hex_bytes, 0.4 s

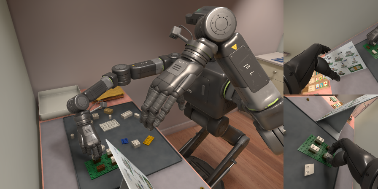R -177 600 563, 3 100 -1, 53 -3 -85, 10, tips 15 34 124, 23 59 125, 7 59 125, -10 43 55, -22 42 51. L 62 260 380, 0 100 0, 84 0 54, 96, tips 15 12 123, 21 -106 124, 4 -106 125, -13 -107 122, -28 -104 102. Base. Camera 656, 1 48 88, 100 -2 0

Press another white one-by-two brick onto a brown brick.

802800857800800800FFF8008008008008008008008008008008008008008008007FE8057FE800800800000800800800800800800800800800800800800800800800800800800
